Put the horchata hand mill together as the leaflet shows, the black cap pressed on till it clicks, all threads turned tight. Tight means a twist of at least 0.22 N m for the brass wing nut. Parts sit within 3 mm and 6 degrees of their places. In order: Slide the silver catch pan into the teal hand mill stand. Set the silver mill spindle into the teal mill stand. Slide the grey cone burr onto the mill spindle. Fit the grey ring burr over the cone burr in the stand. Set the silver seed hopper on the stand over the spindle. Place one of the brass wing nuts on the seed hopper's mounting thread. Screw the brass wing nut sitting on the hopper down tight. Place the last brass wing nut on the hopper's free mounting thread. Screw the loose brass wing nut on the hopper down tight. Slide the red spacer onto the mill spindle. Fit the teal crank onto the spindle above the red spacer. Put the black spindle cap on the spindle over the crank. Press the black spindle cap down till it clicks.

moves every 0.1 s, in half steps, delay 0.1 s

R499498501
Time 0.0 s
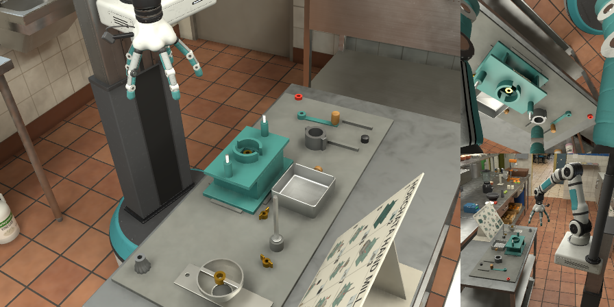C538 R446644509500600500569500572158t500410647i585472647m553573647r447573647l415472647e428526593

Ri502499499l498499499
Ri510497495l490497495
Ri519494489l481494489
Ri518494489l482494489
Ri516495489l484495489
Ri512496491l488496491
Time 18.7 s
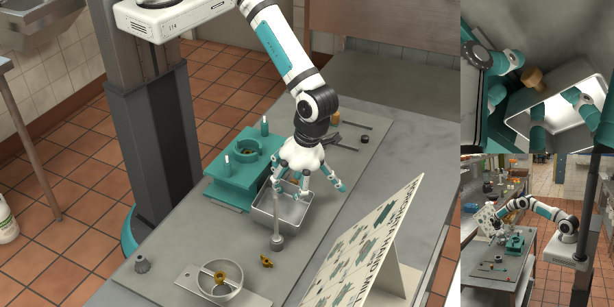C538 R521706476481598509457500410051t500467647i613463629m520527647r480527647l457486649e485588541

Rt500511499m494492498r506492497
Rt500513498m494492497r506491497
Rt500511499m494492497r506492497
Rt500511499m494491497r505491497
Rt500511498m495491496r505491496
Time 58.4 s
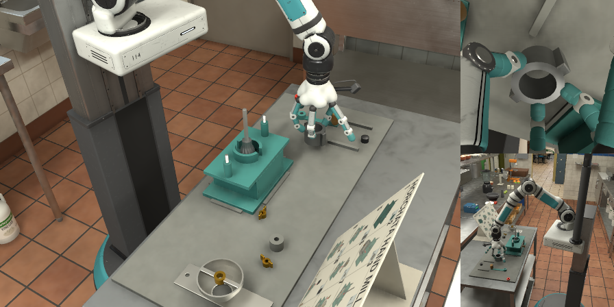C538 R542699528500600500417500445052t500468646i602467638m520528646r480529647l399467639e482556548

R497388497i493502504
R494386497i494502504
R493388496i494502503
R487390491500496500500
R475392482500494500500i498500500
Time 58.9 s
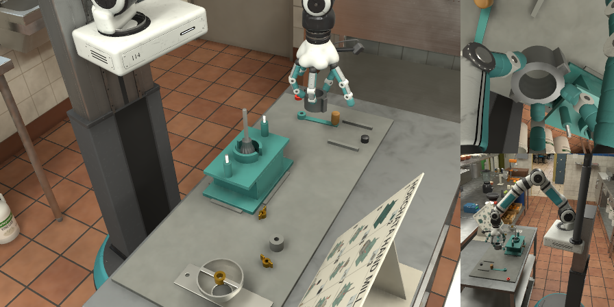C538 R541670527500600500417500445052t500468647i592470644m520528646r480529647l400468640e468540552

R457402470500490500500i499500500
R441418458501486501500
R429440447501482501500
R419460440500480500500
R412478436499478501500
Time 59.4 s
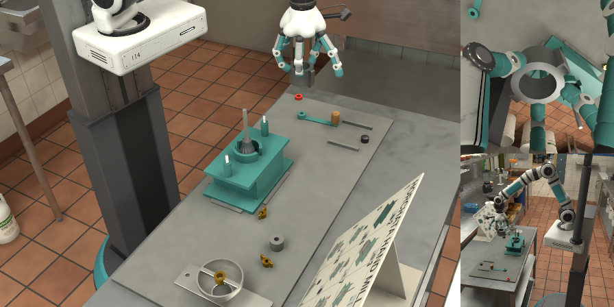C538 R529647518501600500424501436052t500468647i590471645m521528646r480529647l400468640e450530554

R410488435499476501500
R410492435500476500500r511480490
R410496438500478500500
R415504448499480501500
R425520460499482501500
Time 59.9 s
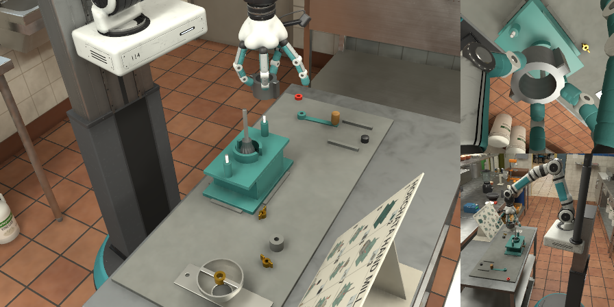C538 R505644500501600501439501420052t500468647i590471645m520528646r479529647l400468640e437525552

R454556479499488501500
R483588495
R497596500
R499584501
R499558501
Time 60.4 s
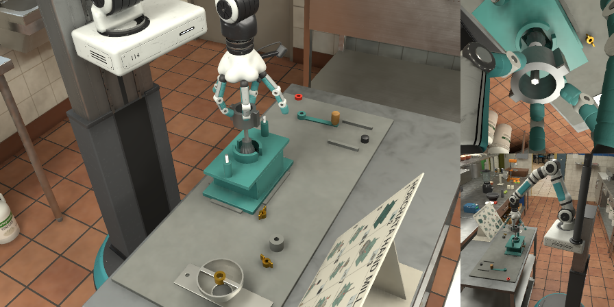C538 R495662495500600500447500415052t500468647i590471645m520528646r479529647l400468640e441528545

R497532503
R496510502
hold
R497496500
hold
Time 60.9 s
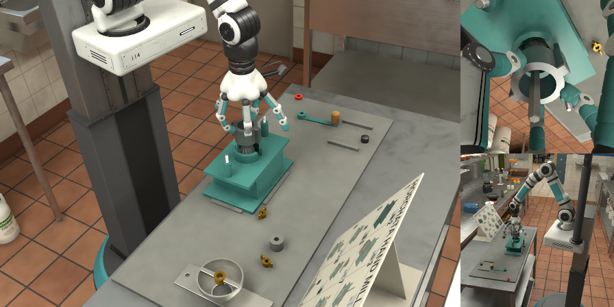C538 R495671495500600500447500415052t500468647i590471645m520528646r479529647l400468640e446532541

hold
R497504500500502500500
R499514501
R497522503501502501500
R497522503
R499520501501502499500
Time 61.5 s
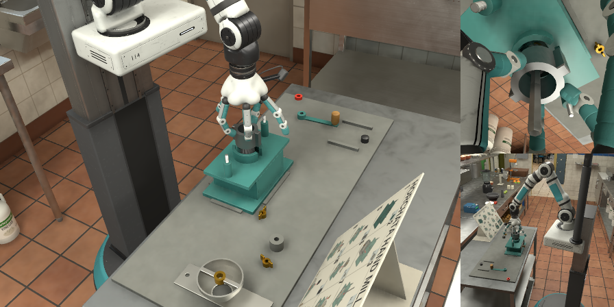C538 R495675495499600500446500416052t500468647i590471645m520528646r479529647l400468640e448533539

R499514501
R497510500
R497508500
R497506500
hold
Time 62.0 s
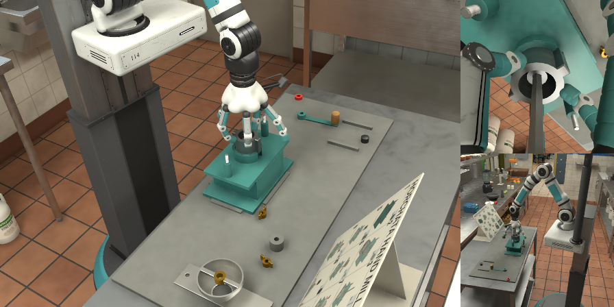C538 R495680495500600501445501417052t500468646i590471645m519528646r478529647l400468640e451535536

hold
hold
hold
R499506499t500512496m495491497r507490496
R499514499t500500499m500499500r500499500
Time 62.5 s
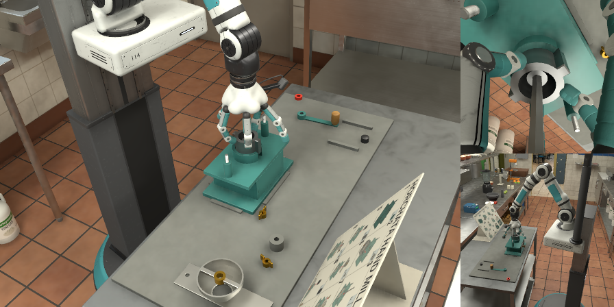C538 R495680495500600501445501417052t500468646i590471645m519528646r478529647l400468640e451535536

R497510500t500499500m500501500r500501500
R497504500r499501500
Rt500499500m501501500
Rm501502500r499501500
Rt500494500i502500499m503504500r497504500l499500499
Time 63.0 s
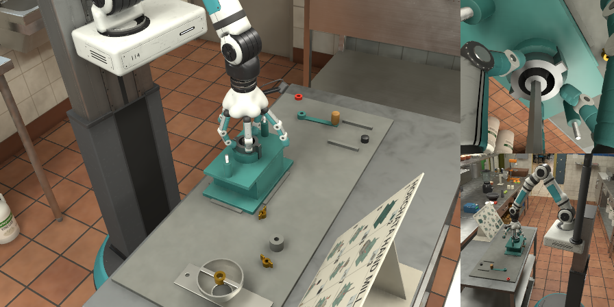C538 R495683495500600501445501417056t500466647i590471645m520529646r477530647l400468640e452537535

Rt500490500i511496494m505507500r496507500l493498495
Rt500488500i516495491m507509500r494508500l490497492
R496496502t500488500i515495490m508509500r494509500
R496486502t500489500i512496491m508510500r494509500l493498494
R497472500t500489500i508497493m508510500r493510500l495498496
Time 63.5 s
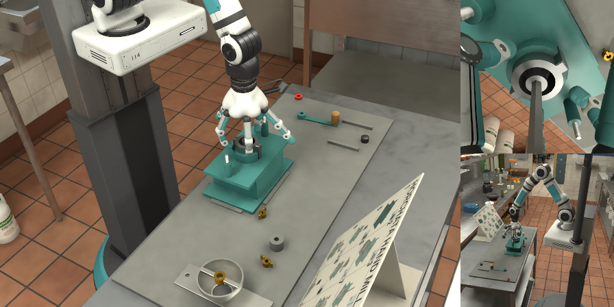C538 R495682495500600501445501417082t500452647i605466636m528540646r471540647l391465633e452537535

R497448500t500489500i506498495m508510500r493510500
R497424500t500489500m507509500r493510499
R497406500t500489500m507509500r493509499l499500498
R496400496t500492500r496506500
R492416471500496500500m502503500r498503500l497499497
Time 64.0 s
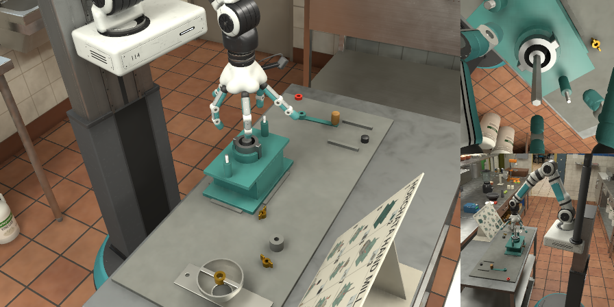C538 R495664495500600501445501417117t500434647i612463630m539554647r461554646l390464631e444530543

R487442441500494500500l498499498
R483472416501492501500
R478490400501490501500l497499497
R475498395500488500500
R477498396497488500500
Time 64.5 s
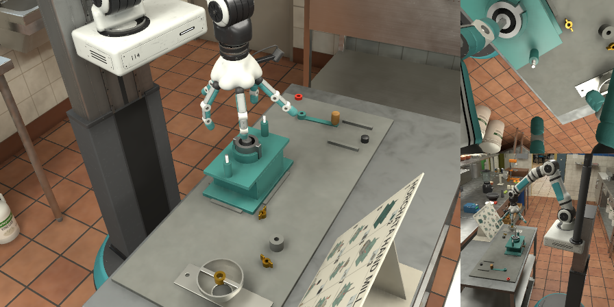C538 R491653475500600502451501413121t500432647i612463629m540555647r460556647l390464632e440530540

R477498396497488500500l497499497
R477498396499490499500
R477498396499490499500
R478498397499488501500
R478502397499488501500
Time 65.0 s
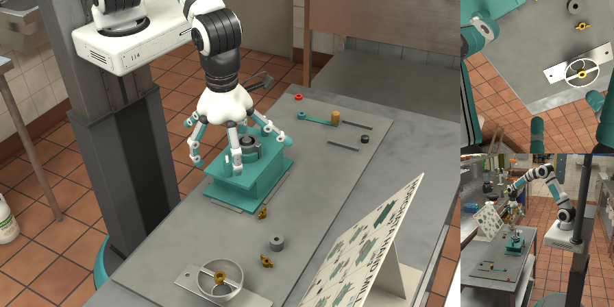C538 R485653446500600501461501408121t500432647i612463629m540555647r460556647l389464631e442538524

R477512399497490500500
R478528403499490499500
R480542410499490499500
R483562421497494500500
R487578438497496500500
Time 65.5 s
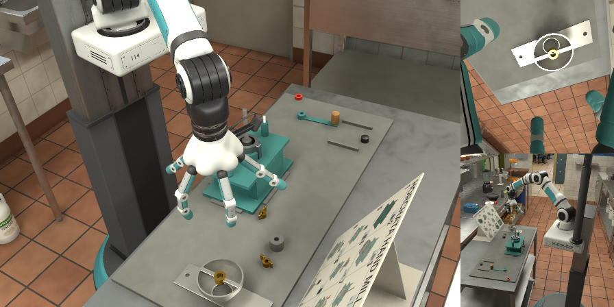C538 R480661419500600501471501404121t500432647i612463629m540555647r460556647l389464631e443555506

R490590455
R493596469499498499500
R495592479
R497578486
R498554493
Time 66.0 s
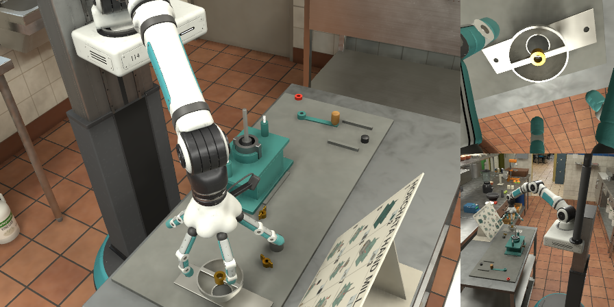C538 R478686408500600501473501404121t500432647i612463629m540555647r460556647l389464631e445576493

R498532496
R497514500
hold
hold
hold
